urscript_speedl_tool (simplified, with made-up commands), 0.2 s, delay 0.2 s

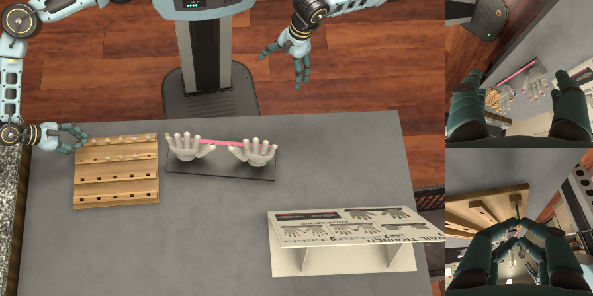R -437 1378 556, 74 66 17, -7 -17 98, 2, tips 19 -9 131, 19 9 131, -19 7 131, -19 -8 131. L 167 1169 686, -19 97 -18, 71 0 -71, 112, tips 18 66 131, 19 -66 131, -19 -66 131, -19 66 131. Base. Camera 1445, 0 93 36, 100 0 0

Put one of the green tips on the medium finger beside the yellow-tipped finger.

right: speedl(in_tool([-0.022, 0.004, -0.021, 0.00, 0.00, 0.00]), a=5)
right: rq_move(255)
right: set_thumb([0.000, 0.061, -0.043])
right: set_index([0.000, -0.103, -0.072])
right: set_middle([0.000, -0.114, -0.077])
right: set_ring([0.000, 0.107, -0.072])
left: speedl(in_tool([0.000, 0.000, 0.000, 0.00, 0.00, 0.00]), a=5)
left: rq_move(0)
left: set_thumb([0.000, 0.000, 0.000])
left: set_index([0.000, 0.000, 0.000])
left: set_middle([0.000, 0.000, 0.000])
left: set_ring([0.000, 0.000, 0.000])
set_base([0.000, 0.000, 0.00])
